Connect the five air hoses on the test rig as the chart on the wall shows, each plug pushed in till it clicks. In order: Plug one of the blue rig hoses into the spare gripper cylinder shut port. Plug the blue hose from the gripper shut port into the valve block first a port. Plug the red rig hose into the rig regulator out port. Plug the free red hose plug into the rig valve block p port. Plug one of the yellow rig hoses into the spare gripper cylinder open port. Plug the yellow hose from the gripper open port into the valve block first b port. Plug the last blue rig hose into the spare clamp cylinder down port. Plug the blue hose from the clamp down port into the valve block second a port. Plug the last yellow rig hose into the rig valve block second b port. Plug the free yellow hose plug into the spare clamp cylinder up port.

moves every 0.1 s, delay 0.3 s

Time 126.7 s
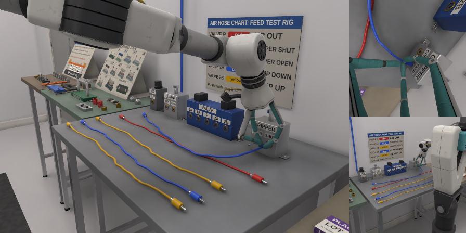C518 R567584441530592523573462557029t500473668i508484691m493484691e469497375

R504496506i480519499
R498497501
R493498497
R490498495e498495480
R493498497
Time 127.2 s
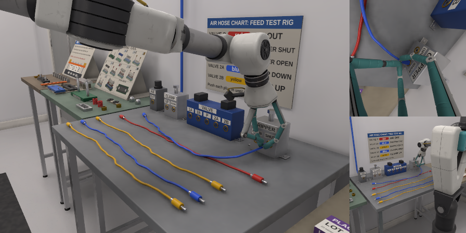C518 R569584442530593523573462557036t500473668i508478690m493478689e469497378

hold
hold
hold
hold
R498498501
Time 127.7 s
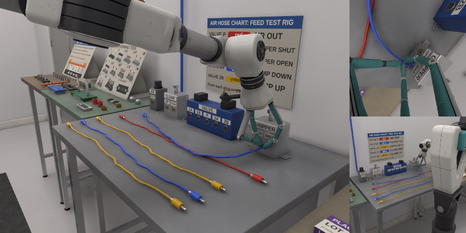C518 R566584441531592524573461556023t500473668i508489693m493489693e469496372

R496498499
R495498498
R494498497
hold
Ri480501493m519501493
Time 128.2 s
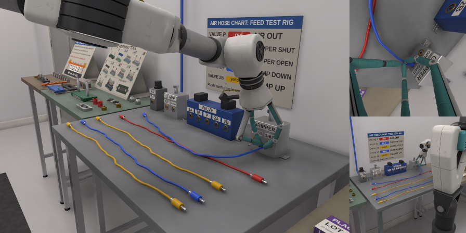C518 R565584440531592524573461556019t500473668i508492694m493493694e469495370

Rm520499492
Ri480499492
hold
hold
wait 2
R498496500
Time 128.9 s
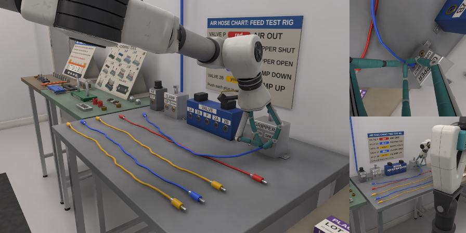C518 R565584440531592524573460556017t500473668i507495695m493495695e468495368

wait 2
Ri513508501m487508501
Ri512507500m488507500
Ri512507500m488507500
Ri513510502m486510502
Ri505508504m495508504
Ri500506504m500506504
Ri495502502m505502502
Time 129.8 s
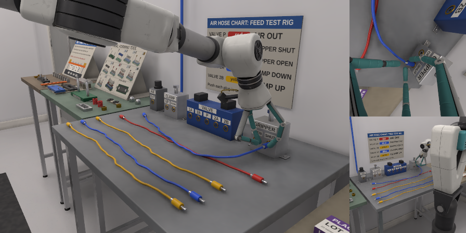C518 R565583440532592524572460556031t500473668i519502695m481503695e468495368

Rm504501501
hold
hold
R496490498i499501500m501500500
R494480498
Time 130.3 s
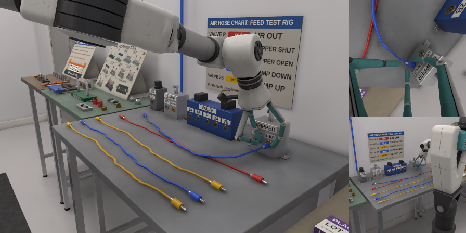C518 R565584440532592524572460556036t500473668i520510699m480511699e468495368

R487467503500498500500
R478462510500495500500
R467469525501490500500
R459481537501486500500
R454492546501484500500
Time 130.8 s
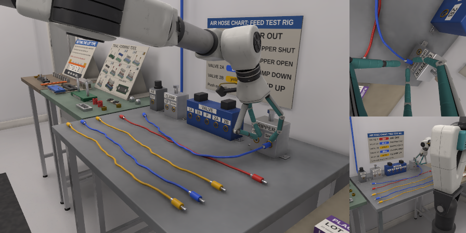C518 R562576440531592525571460558035t500473668i519511699m481511699e468491364

R452497551500483500500e501502506
R451499552500482500500e503503511
R452499552501482500500
R452499552501482500500
R452499552501482500500
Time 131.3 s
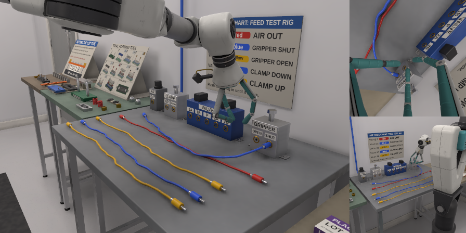C518 R543571459525591532557459571035t500473668i519511699m481511699e468490363

R451499552501482500500
R451499552501482500500
R452499552501482500500e504508527
R452499553501482500500e504507530
R452499552501482500500
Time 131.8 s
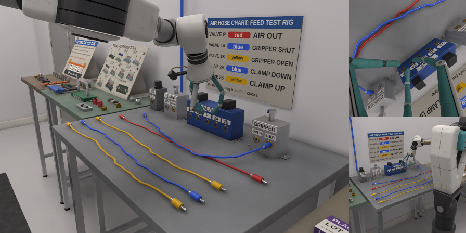C518 R523572480516591538537458583035t500473668i519511699m481511699e469494371

R452499552501482500500
R452499552501482500500
R452499552500482500500
R452499553500483500500
R452498553501483500500e498506543
